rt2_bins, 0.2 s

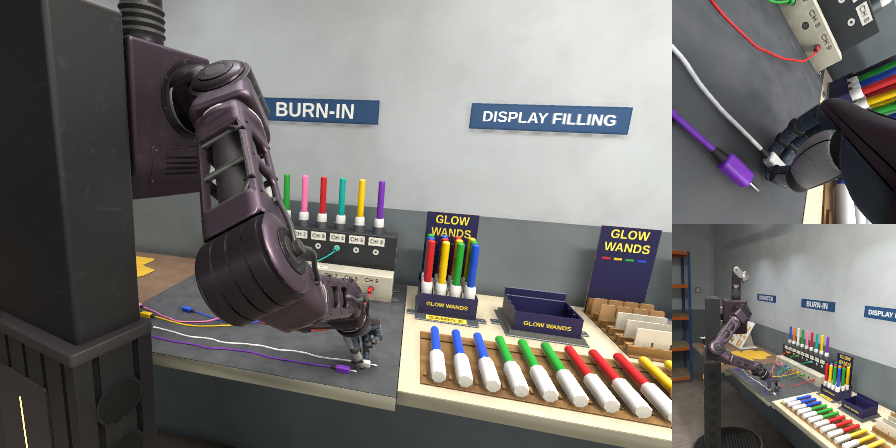R 244 -336 14, 14 -22 -97, 97 25 8, 10, tips 11 26 105, 20 48 106, 5 49 106, -8 34 56, -18 33 50. Base. Camera -379 -569 421, 88 43 -20, 45 -89 5

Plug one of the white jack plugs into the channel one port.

0 128 128 128 128 128 128 255 129 139 124 127 126 126 128 122 126 128 128 126 127 128 127 128 128 128
